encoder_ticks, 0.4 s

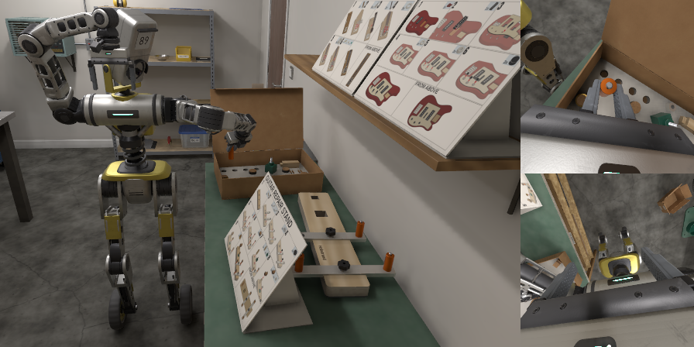R joints 157 6 -104 76 -25 102 -111, 278 22 512, 0 0 -100, 0 -100 0, 110. L joints 100 19 102 133 -127 -54 74, -29 430 165, -58 -28 -76, -43 90 0, 23. Torso joints 476. Base. Camera 1561 329 783, -90 13 -42, 13 99 4
3830,2118,868,2918,1766,3214,790,110,3188,2263,3208,3556,599,1436,2890,23,476,0,0,2048

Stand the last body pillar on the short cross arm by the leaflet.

3829,2120,868,2922,1765,3210,791,110,3210,2111,3219,3565,583,1476,2842,0,477,0,0,2048
